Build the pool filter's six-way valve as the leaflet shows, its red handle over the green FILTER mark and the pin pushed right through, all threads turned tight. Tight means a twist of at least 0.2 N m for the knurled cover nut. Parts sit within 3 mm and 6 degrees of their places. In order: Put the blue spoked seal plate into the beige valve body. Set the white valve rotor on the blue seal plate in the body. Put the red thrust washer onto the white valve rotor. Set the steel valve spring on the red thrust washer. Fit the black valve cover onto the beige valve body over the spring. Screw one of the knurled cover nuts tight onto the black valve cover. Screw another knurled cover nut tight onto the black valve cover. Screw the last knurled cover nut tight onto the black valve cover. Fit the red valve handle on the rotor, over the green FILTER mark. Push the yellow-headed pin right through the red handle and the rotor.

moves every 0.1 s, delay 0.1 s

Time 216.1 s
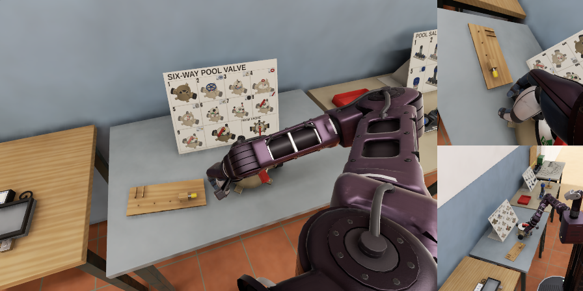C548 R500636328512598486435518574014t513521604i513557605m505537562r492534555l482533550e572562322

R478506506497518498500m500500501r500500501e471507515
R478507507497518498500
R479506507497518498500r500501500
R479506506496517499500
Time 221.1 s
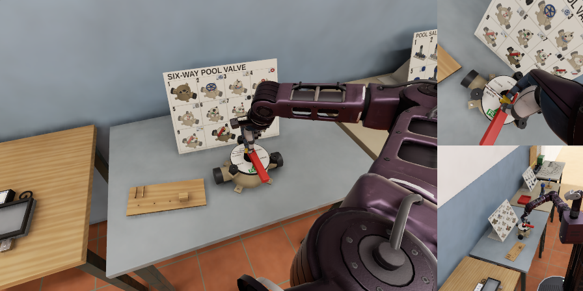C548 R525620355508594468478533592002t513529604i513550605m505538553r492535547l482535543e582555314

R538515522499496499500
R530521518500497499500
R520521512500498500500
R510517506500499500500
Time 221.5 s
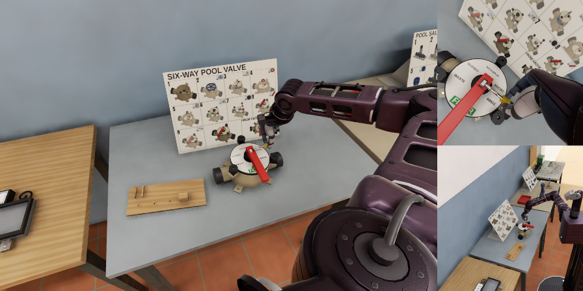C548 R539626364510594467474535590002t513529604i513550605m505538552r492535547l482535543e586556311

R503509502
hold
hold
hold
hold
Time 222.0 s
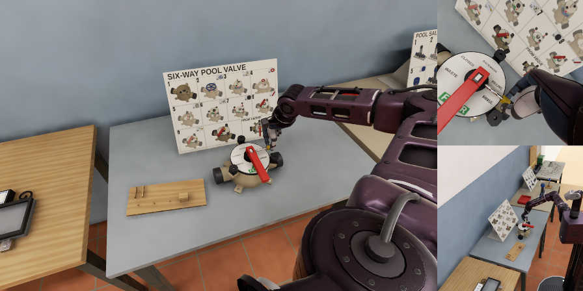C548 R543631365511594467473535590002t513529604i513550605m505538552r492535547l482535543e585556311

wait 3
R498499499500499499500
R497499500t502513495r499501500
R496499500501499499500
R496500499
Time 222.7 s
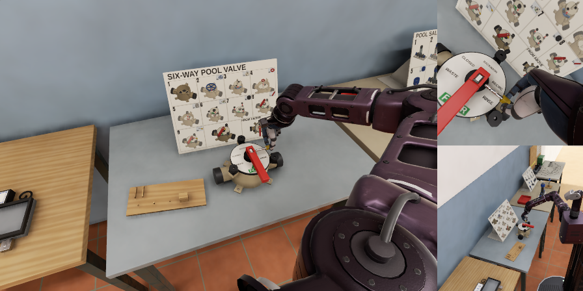C548 R542631366512594467472535589002t513529604i513550605m505538552r492536547l482535543e585556312

R496500498500499500500
R496500498
R496499498
R496500498
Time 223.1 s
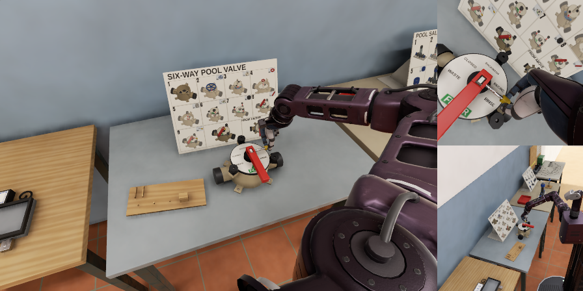C548 R541631365512594467471535589002t513529603i513550605m505538552r491536547l482535542e584556312

R496500498
R496500498
R496499498
R496499498
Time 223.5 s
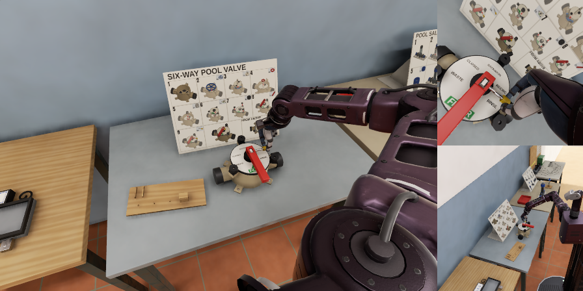C548 R539631365512594467471535589002t513529603i513550605m505538552r491536547l482535542e584557313

R496499498
R496499498
R495499498
R494500498
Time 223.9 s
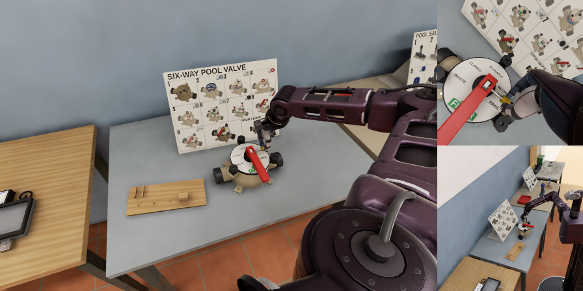C548 R538631364512594467471535589002t513529603i513550605m505538552r491536547l482535542e584557313

R494500497
R493499497
R493499498
R494499498
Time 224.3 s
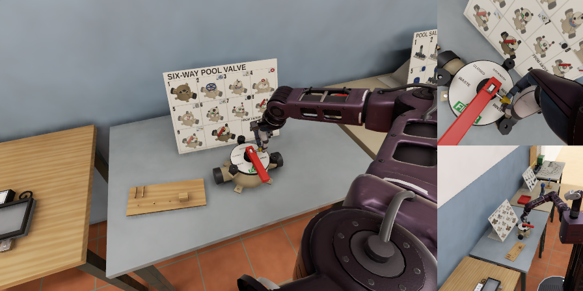C548 R535631363512594467471535589002t513529603i513550605m505538552r491536547l482535542e583557314

R494500497
R494500497
R494499498
R494499498
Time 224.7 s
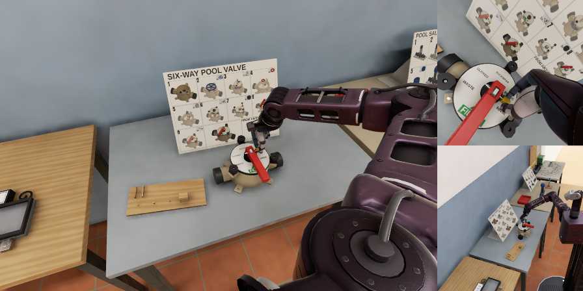C548 R533631363512594467471535589002t513529603i513550605m505538552r491536547l482535542e582557314

R495499498
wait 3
Rt501507498i501493498
Rt499500500i500499500
Rt500498500i500502500
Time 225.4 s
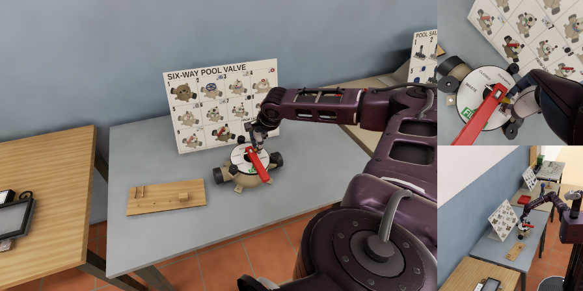C548 R532631362512594467471535589002t513529604i513550605m505538552r491536547l482535542e581557315

R499500499t500496500i500504500
Rt501494500i500506500m500500502r500500501l500500501
Rt500493500i499506500m500497504r500500503l501498503
Ri500504500m500500506r500499504l500499503
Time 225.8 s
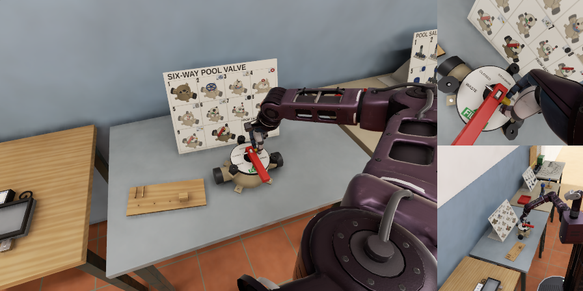C548 R532631362512594467471535589007t512526604i513553605m505538552r491536547l482535542e581557315

Ri500502500m500500505r500498506l501498505
Rm500500503
R499498499t500500501m500500502l500500502
Rm500500502r500500502l500500501
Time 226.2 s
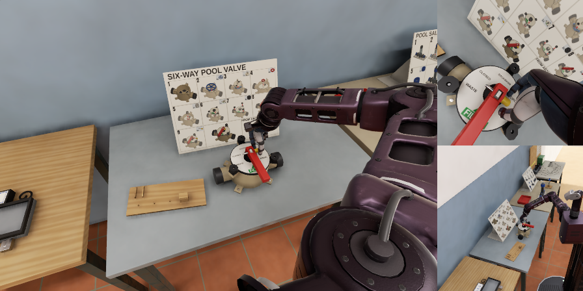C548 R532631362512594467471535589015t512520604i513559605m505537559r491534553l482533548e581557315

Rl500500501
Rm500500502r500500501
Rm500500502l500500501
hold
R500495499
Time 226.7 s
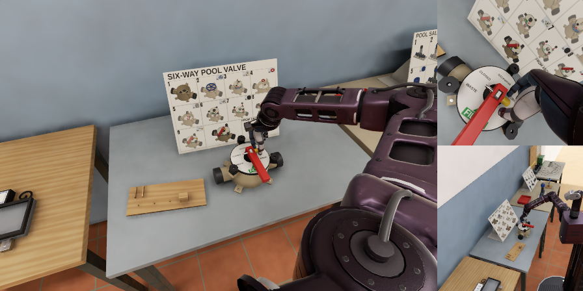C548 R532631362512594467471535589015t512520605i513559605m505537562r491534555l482533549e581557315

R500488499
R503478500
R510470501
R520469502
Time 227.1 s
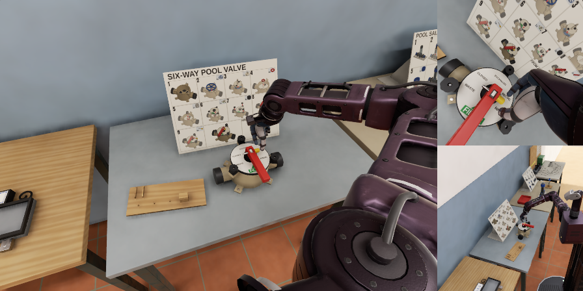C548 R532625362512594467471535589015t512520605i513559605m505537562r491534555l482533549e583556313

R532474503
R536481504
R533485504
R526489503
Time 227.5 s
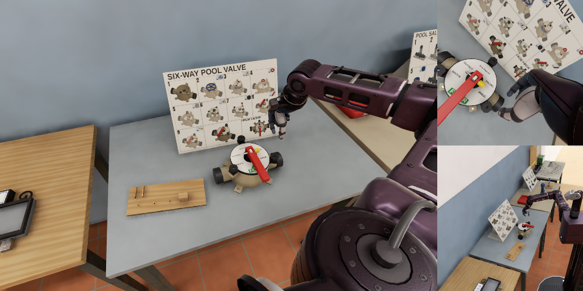C548 R545614364512594468471535589015t512520605i513559605m505537562r491534555l482533549e589554307

R518492502
R510495501
R504498500
hold
